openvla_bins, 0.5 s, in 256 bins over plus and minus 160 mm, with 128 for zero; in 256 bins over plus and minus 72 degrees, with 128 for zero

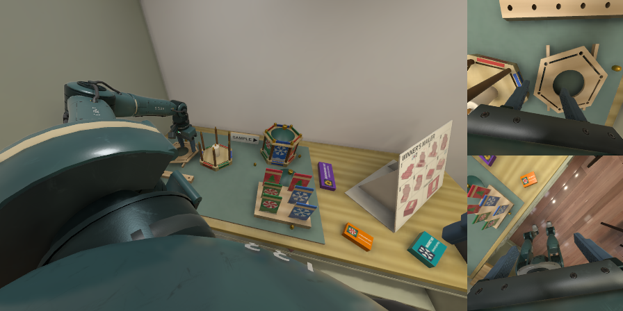R 307 124 154, 0 72 69, 67 52 -54, 110. L -229 -42 782, 0 72 69, -89 -32 33, 61. Base. Head 48 44. Camera 594, 0 -72 -69

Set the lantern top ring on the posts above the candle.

128 128 128 128 128 128 255 129 152 152 128 128 128 129 128 128 128 128 128
